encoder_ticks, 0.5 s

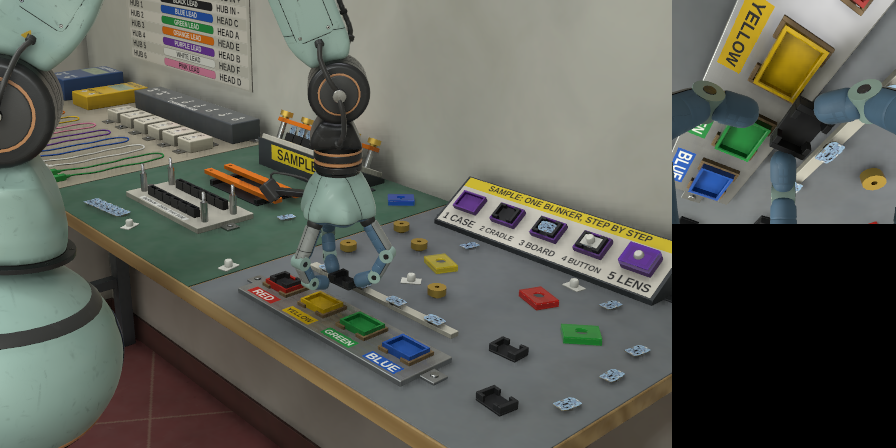R joints 29 21 130 11 22 -40, 298 -180 849, 0 0 -100, 100 3 0, 40, tips 0 -26 132, 26 14 133, -26 14 133. Torso joints 253. Base. Camera -369 -965 1327, 60 71 -36, 76 -65 0
2376,2284,3524,2170,2299,1589,40,0,-26,132,26,14,133,-26,14,133,253,0,0,2048

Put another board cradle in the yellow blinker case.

2360,2276,3582,2195,2253,1582,36,0,-25,133,23,13,132,-23,14,132,253,0,0,2048
